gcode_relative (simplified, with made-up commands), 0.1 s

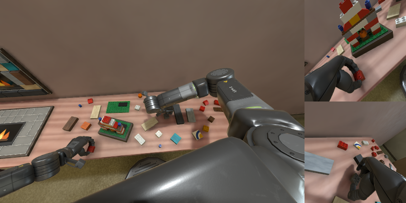R 376 -220 39, 0 0 -100, 25 -97 0, 27, tips 17 18 107, 16 76 108, 6 43 74, -10 40 66, -21 39 60. L 313 252 26, -1 0 -100, -90 43 1, 26, tips 16 -25 124, 25 -67 125, 7 -66 125, -10 -43 56, -22 -42 51. Base. Head -20 54. Camera 60 -24 664, 55 -20 -81, -34 -94 0

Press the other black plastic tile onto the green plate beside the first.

T1 G91 G1 X-11.8 Y-17.6 Z0.3 A-0.3 B0.2 C-4.6 S26.3
T2 G91 G1 X-0.4 Y-0.2 Z0.2 A0.0 B0.0 C0.0 S11.3
